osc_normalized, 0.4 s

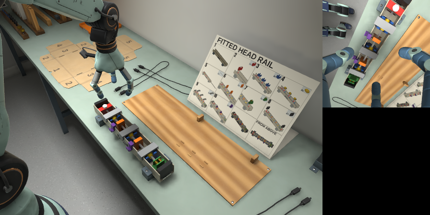R 393 67 217, 0 0 -100, 97 -23 0, 84, tips 0 -50 147, 44 25 146, -43 25 147. Base. Camera -44 -484 752, 57 46 -67, 61 -79 -2

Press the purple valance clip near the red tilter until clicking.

done
